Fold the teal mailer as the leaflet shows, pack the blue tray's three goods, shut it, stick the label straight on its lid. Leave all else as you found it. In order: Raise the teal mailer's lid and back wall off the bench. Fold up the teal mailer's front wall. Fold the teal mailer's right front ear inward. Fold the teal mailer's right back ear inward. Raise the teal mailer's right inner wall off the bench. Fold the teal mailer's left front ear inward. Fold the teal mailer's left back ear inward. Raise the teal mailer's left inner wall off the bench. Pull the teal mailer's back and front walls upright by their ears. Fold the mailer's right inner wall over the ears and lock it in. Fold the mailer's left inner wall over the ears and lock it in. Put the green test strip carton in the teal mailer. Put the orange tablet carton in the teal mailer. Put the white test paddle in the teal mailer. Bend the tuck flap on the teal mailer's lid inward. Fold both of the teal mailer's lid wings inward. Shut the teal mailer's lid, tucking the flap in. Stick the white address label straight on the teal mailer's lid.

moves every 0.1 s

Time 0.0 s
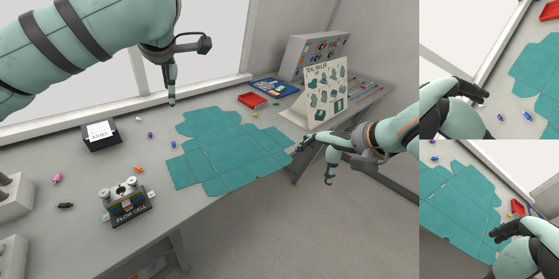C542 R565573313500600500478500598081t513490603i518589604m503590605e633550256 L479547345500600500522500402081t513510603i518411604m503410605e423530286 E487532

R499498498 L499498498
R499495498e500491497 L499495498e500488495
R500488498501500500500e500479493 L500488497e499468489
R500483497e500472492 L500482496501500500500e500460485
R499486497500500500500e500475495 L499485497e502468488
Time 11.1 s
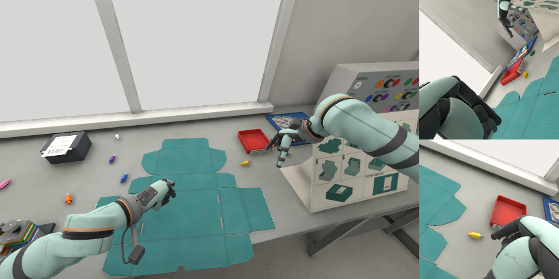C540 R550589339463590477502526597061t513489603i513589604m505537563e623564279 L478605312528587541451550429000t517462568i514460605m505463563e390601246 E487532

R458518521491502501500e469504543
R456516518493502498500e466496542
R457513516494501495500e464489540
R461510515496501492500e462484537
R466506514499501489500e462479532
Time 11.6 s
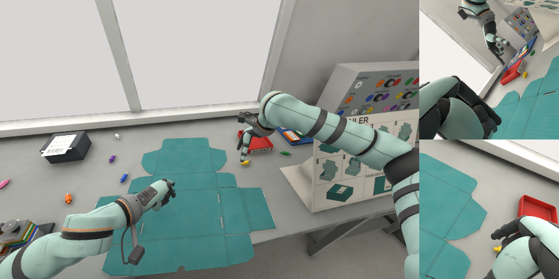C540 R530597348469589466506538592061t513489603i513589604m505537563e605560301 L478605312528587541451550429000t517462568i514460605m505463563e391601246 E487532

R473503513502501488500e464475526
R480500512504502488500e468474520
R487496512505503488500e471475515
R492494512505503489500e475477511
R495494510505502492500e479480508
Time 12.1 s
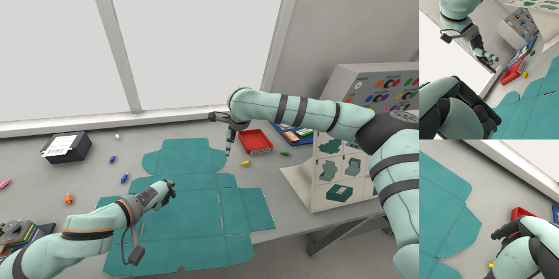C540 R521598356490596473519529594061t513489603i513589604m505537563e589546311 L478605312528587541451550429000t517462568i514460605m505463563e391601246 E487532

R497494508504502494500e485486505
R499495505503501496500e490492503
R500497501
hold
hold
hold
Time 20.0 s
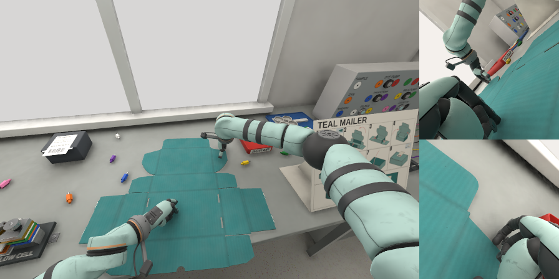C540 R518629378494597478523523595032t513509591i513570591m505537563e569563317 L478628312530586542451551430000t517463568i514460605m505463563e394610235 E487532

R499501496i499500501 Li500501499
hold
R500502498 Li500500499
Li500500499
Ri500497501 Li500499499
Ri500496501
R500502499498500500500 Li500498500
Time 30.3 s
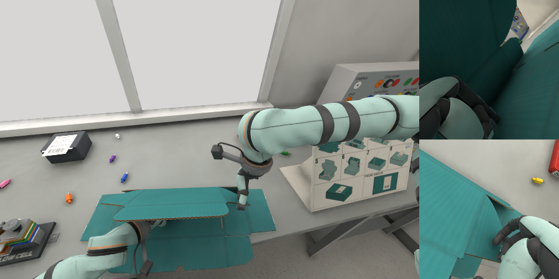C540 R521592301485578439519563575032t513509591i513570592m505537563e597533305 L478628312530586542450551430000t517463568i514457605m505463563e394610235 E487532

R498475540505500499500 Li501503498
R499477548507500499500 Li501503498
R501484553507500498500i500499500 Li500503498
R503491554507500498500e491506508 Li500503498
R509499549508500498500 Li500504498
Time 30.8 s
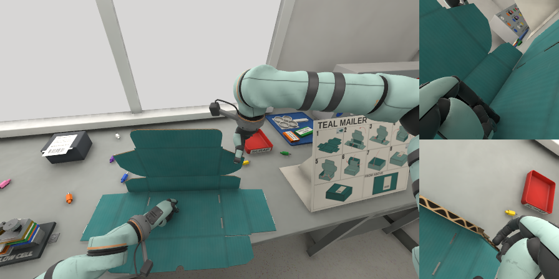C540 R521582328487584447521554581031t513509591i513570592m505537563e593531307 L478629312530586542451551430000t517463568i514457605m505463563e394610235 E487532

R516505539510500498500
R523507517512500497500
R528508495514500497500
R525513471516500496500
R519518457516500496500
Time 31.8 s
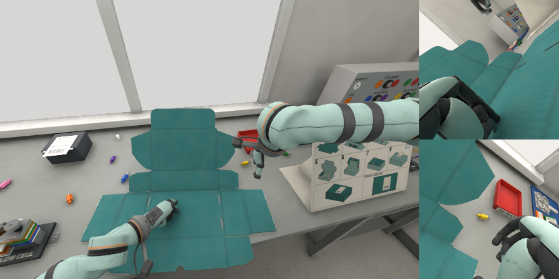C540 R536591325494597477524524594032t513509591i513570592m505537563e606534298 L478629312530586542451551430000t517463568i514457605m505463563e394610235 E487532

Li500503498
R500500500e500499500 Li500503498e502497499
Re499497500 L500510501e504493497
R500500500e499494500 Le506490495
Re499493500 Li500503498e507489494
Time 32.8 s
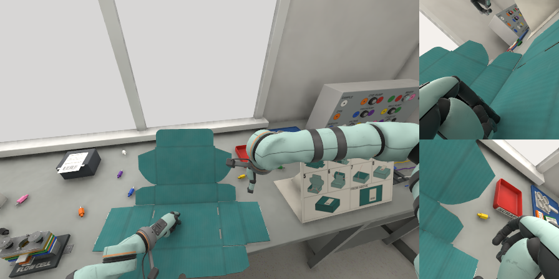C537 R534607333495597477524524594032t513509591i513570592m505537563e603543306 L476644320530586542451551430000t517463568i514458605m505463563e396614238 E487532

Re498491499 Le511486494
Re498492499 Le510488495
R500499500e499493499 L499509500e509490496
R500499500e499495499 Le508492497
Re499496499 Le507494498
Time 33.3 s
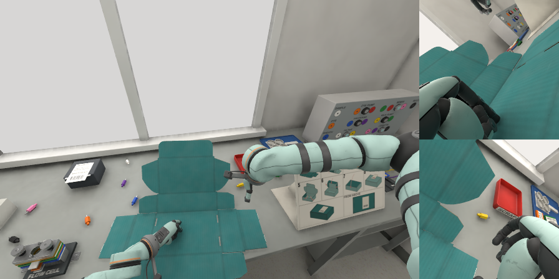C535 R533617337495597477524524594032t513509591i513570592m505537563e601549309 L475655324530586542451551430000t517463568i514457605m505463563e399618239 E487532

L500508501
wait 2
Li500502499
Li500502499
Li500502499
Li500502499
L499508500i500502499
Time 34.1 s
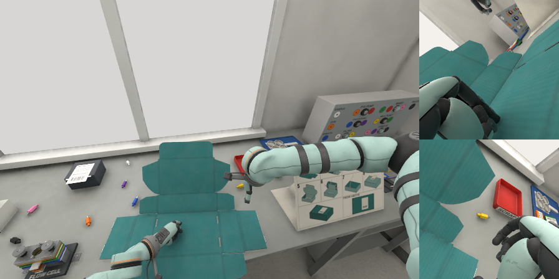C535 R533619337495597477524524594032t513509591i513570592m505537563e601550310 L475656325530586542451551430000t517463568i514457605m505463563e400618239 E487532

R499498501 Li500502499 B500501499
R498498503500499500500 L498508501499499501500 B499502496
R497499504500498500500 L497508501499498501500 B499504493
R496499504500498500500 L497508501499497501500 B499506490
R495499506500498500500 L497508501499497501500 B498507487
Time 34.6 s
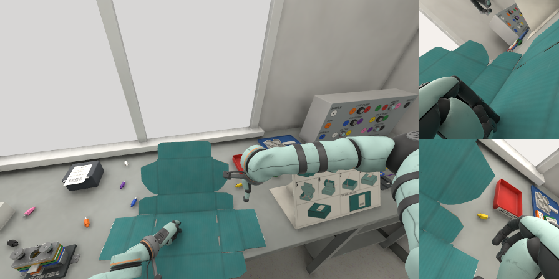C535 R532619339495597477522524595032t513509591i513570592m505537563e599550310 L474656325529586542452551429000t517463568i514457605m505463563e400619238 E487532

R494499508500497500500 L496508501499497501500 B498508484
R494499508500496500500 L496508501498496501500 B498510482
R494499509500496500500 L496508502498495501500i500502498 B497511481
R493498509500496500500 L495508502499495501500i500502498 B497511480
R492498510500496500500 L495508501499495501500i500502498 B497512479
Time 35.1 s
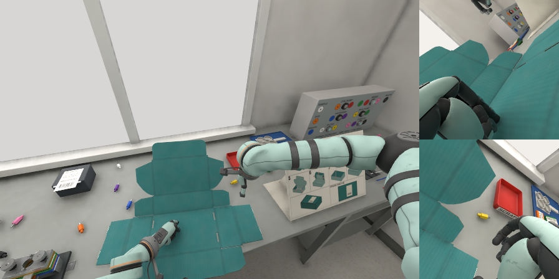C535 R530619343497597476516524596032t513509591i513570592m505537563e597552311 L473656325526586544457551426000t517463568i514457605m505463563e402621235 E487532

R492499511500496500500 L495508501499495501500i501503498 B497513478
R491499510501495500500 L495508501499496501500 B497513477
R491499509501495500500 L495508501499496501500i501503498 B498512478
R492499509500496500500 L495508501498495501500i501503498 B498511479
R493499509500496500500 L495508501498495501500i500504498 B497511480
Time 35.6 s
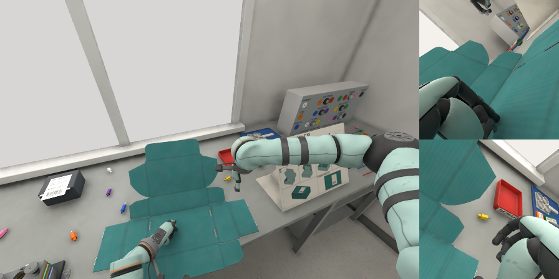C535 R525619349499597476507524597032t513509591i513570592m505537563e594553314 L470656326522586546464551422000t517463568i514456606m505463563e406624231 E487532

R494499508500496501500 L496508502499496501500i500504498 B497510482
R494499506500497501500 L496508501499497501500i500504498 B498509484
R495499506500498500500 L497508501499497501500i501504498 B498508486
R495499506500498500500 L497508501498497501500i501504498 B498507488
R496499504500498500500 L497508500498498501500i501504498 B499505491
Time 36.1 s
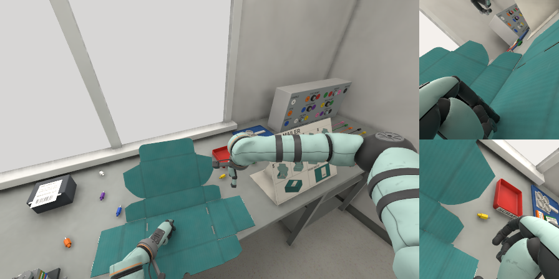C535 R522618352500597476501524597032t513509591i513570592m505537563e591554316 L469656326519586547468551420000t517463568i514456605m505463563e409626228 E487532

Li501504498 B500503494
R500500501 L499508501499499501500i501505498
R500500501
Li500504498
Li500504498
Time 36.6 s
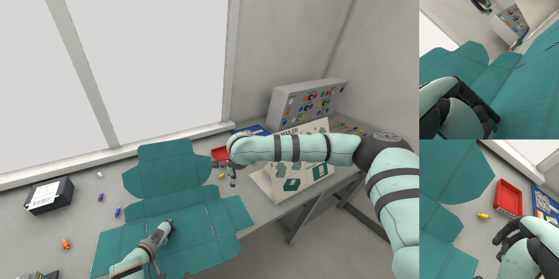C535 R521619353500597476500524597032t513509591i513570592m505537563e590555316 L468656326519586548469551420000t517463568i514457605m505463563e409626228 E487532

hold
hold
R496511481506490502500 L499499500500500500500
R492522462512480504500 L500499500499502500500i500503498
R490524453515477505500 L501500501496512503500
R491524452515477505500 L501501501493523507500i500501499
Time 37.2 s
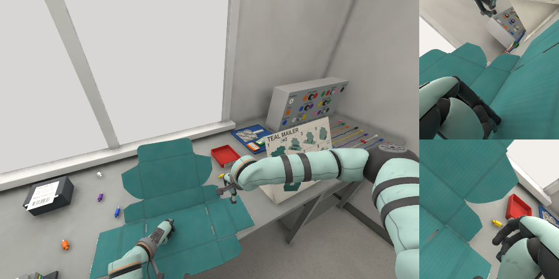C535 R519626340500600491476509597032t513509591i513570592m505537563e596561311 L469656326521587545462549422000t517463568i515460604m505463563e404622231 E487532

R490525453514477505500 L499502502491527508500i500500499
R489526455513478505500 L498503502490528508500i500500499
R487525457513482505500 L498504502490528508500i500499499
R483524459513489506500 L497505502491525508500i500499500
R475523462512497506500e481556487 L493505502494515506500i500498500
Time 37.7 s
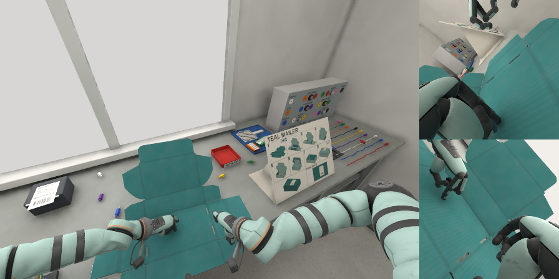C535 R511641316490598515445482581032t513509591i513570592m505537563e600583304 L470656327525595519422531446000t517463568i514459605m505463563e390584270 E487532

R469522464510505506500e469563483 L493505502497505504500i499498500
R464521465509509506500e463566474
R464519467509509506500e462559467 L495506500
R476512479507505504500e475535476 Li499498500
R492504492e491511491 Li500499499
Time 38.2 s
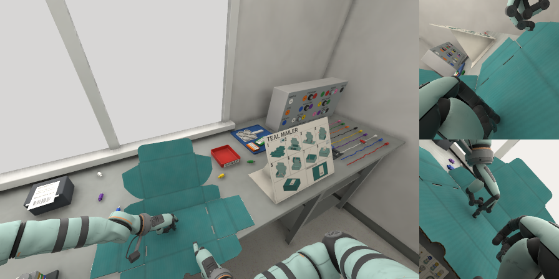C535 R495651300483593533457463582032t513509591i513570592m505537563e583613292 L469655327524596516419529449000t517463568i514456606m505463563e392577276 E487532

R500500500500500500500e499501499 Li500500499
R501499502e500499501 Li500500499
R500499501 Li500500499
Li500500499 E501501
Li500499499 E508516
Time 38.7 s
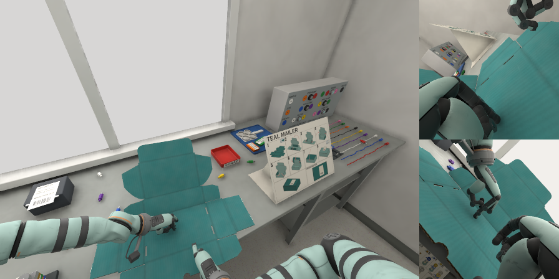C535 R495651300483593533457463582032t513509591i513570592m505537563e582613291 L468655327524596515419528449000t517463568i514457605m505463563e392577275 E487532

Li500500499 E521543
Li499500499 E534570
Li499500499 E540582
Li500499499 E535571
Li500499499 E522545
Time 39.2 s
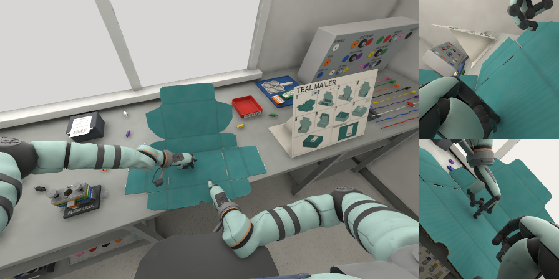C553 R506645303488593535471463588032t513509591i513570592m505537563e591607281 L484649334526596511412528463000t517463568i514457605m505463563e400570295 E496550

Li500499499
Li499499499
Li499500499
Li499499499
Li500499499
Li500499499
R500503500501500500500 Li500499499
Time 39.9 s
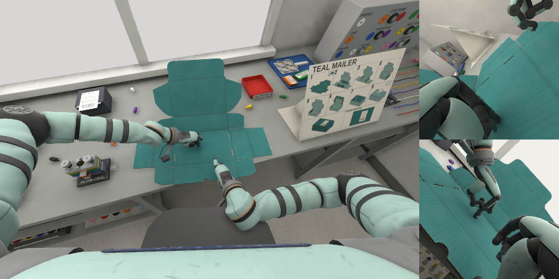C558 R508644304490593536474463589032t513509591i513570592m505537563e593606279 L488648336526596511410528466000t517463568i514457605m505463563e403569300 E499555

R500514500504500501500 L497508501i499499499
R500522500507500502500 L497509501i499500499
R500517502507500502500e497503499 Li499499499
R499509506504500502500 L498509501i500500499
R498504511
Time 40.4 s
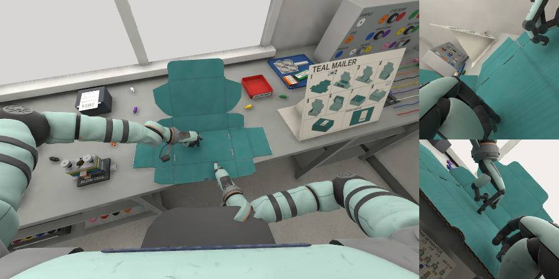C558 R509652305487589545475454585032t513509591i513570592m505537563e592607278 L488648336527596511410529466000t517463568i514457605m505463563e403569300 E499555

R498499512
R499494509500500500500
R500490505
R500488502 Li499499499
R499486502
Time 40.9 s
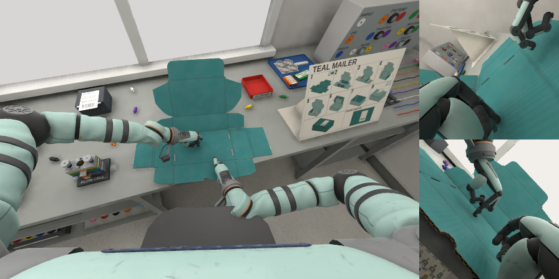C558 R508649309487588545475453585032t513509591i513570592m505537563e592605279 L488648336527596511411529466000t517463568i514458605m505463563e403569300 E499555

R499484504e500496505
R498483505e499495506
R496482506t500501499e498496506
R495482508
R495483510t501502499
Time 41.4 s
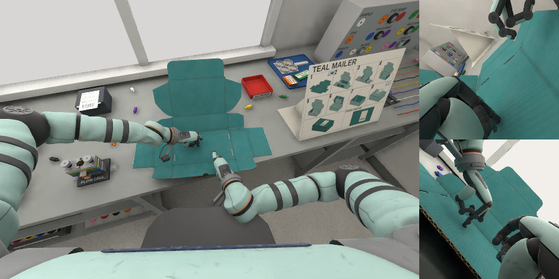C558 R507641311487588545475453585033t512507592i513570592m505537563e592603282 L488648336527596511410529466000t517463568i514458605m505463563e403569300 E499555

R494484512 Li499498500
R494486513t501503499 Li499498500
R494487515 Li499498500
R493489517499500499500t501503498e494492512 Li499498500
R493491519498500499500e493491514 Li499498500
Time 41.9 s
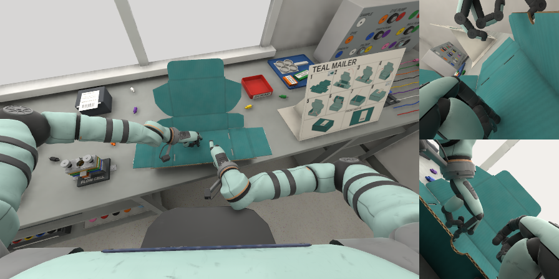C558 R504634318487588545475453585033t512508591i513570592m505537563e590601287 L488648336527596511410529466000t517463568i514457605m505463563e403569300 E499555

R493494520496500499500e494492513 Li499498500
R494497520495500499500t501502499e494492512 Li499498500
R495500521494501499500e494490512 Li499498500
R496503521494501498500t501501499 Li499498500
R498506520494500498500 Li499498500
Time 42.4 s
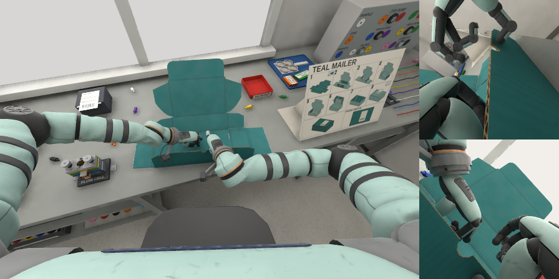C558 R502634328490593536474462589031t513510591i513570592m505537563e587596293 L488648336527596511411529466000t517463568i514457605m505463563e403569300 E499555

R498507517493500498500 Li499498500
R498506514494500498500 Li499499500
R499504510496500499500t500499500
R500502506498500500500t499499500
R500501503
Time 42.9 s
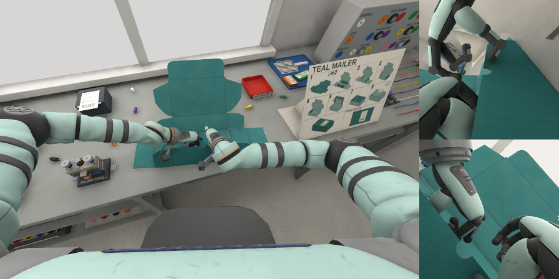C558 R501636334492596528473471592031t514510591i513570592m505537563e585593296 L488648336527596511411529466000t517463568i514457605m505463563e403569300 E499555

hold
hold
R503497492499497499500t498499500e506496501
R507494482498494499500e513493499
R515496477498492499500e522492495
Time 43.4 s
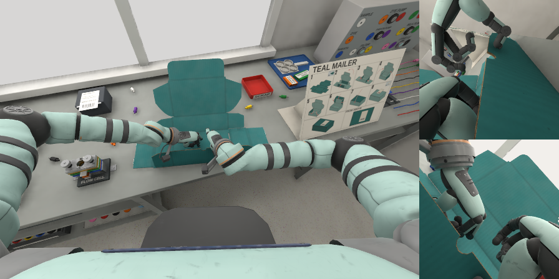C558 R503635328491596526468473591033t513508591i513570592m505537563e588592296 L488648336527596511411529466000t517463568i514457605m505463563e403569300 E499555

R522501475498491499500t499500500e529489491
R531508476497490499500e537484488
R538512480497488499500e542477485
R542515489496484501500t500501500e545465485
R544515498495480502500
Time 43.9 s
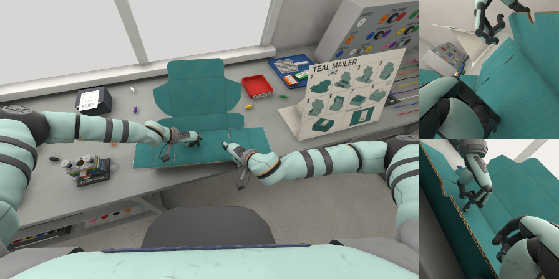C558 R519639318487597520450476583032t512508591i513570592m505537563e608580290 L488648336527596511411529466000t517463568i514457605m505463563e403569300 E499555

R546514502494477502500
R543512502494478501500
R527506502496487501500
R510501501
R501500500499499500500
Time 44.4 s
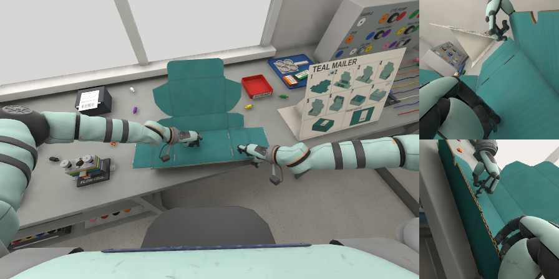C558 R536644319480598508429480567032t512509591i513570592m505537563e620565283 L488648336527596511410529466000t517463568i514458605m505463563e402569300 E499555

Li499498500
Li499498500
R500499501 Li499498500
R500497503
R499494506 Li499497500
R497491512500497500500 Li499497500
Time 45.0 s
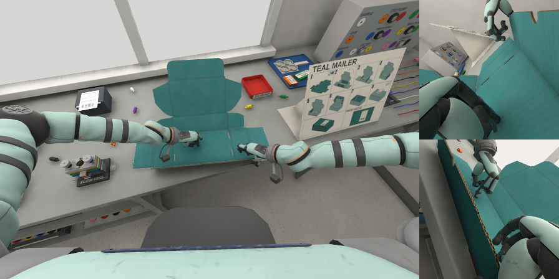C558 R536643320480598508428480567032t512509591i513570592m505537563e620564284 L488648336527596511410529466000t517463568i514458605m505463563e402569300 E499555

R494490517500494500500 Li499497500
R489490519499490499500 Li499497500
R485490520498487498500t501500500 Li499497500
R480490517497484498500 Li499497500
R476490512497483498500 Li499497500
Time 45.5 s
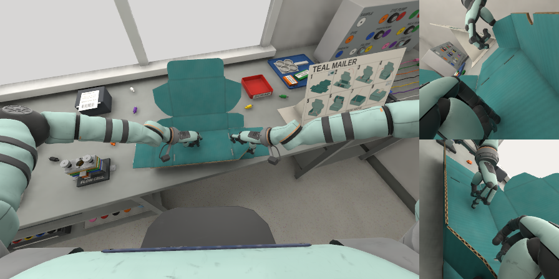C558 R529638329481598501416483551032t513509591i513570592m505537563e609552298 L488648336527596511410529466000t517463568i514458605m505463563e402569300 E499555

R473491507498482498500 Li499497500
R471493501499482499500 Li499497500
R471496494499482500500 Li499497500
R473499489499482499500 Li499497500
R477501486499484499500 Li499497500
